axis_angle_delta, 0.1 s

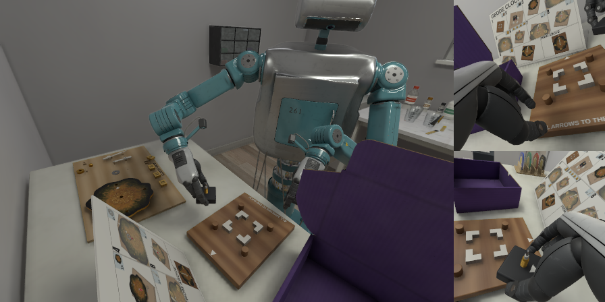R 537 -268 899, -15 44 -89, 95 32 0, 33, tips 16 13 124, 14 75 125, 6 45 62. L 478 -47 876, 20 -30 -93, -96 13 -25, 13, tips 15 -27 124, 15 -66 125, 6 -44 74. Base. Camera 955 -130 1288, -85 -17 -50, -23 97 5

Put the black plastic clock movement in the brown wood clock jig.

right position: 0.9 4.5 0.0; rotation: -0.02 -0.03 1.00 16.2; gripper: 1.7; thumb: 0.0 1.2 -0.1; index: 0.1 -1.1 -0.2; middle: 0.0 0.0 0.0
left position: 0.0 0.0 0.0; rotation: -0.77 0.42 -0.47 0.1; gripper: 1.3; thumb: 0.0 0.0 0.1; index: -0.1 0.0 0.0; middle: 0.0 0.0 0.0
base: 0.0 0.0 0.0
